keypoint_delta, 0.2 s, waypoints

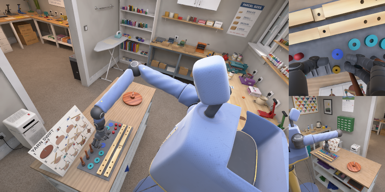R -213 1035 572, 0 100 0, -55 0 -84, 40, tips 0 -32 158, 15 31 160, -15 30 160. Base. Camera 1093, 8 65 76, 99 -13 0

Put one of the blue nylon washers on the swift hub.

R500506500503500504498500497t500500500i500501500m500501500 B500500500
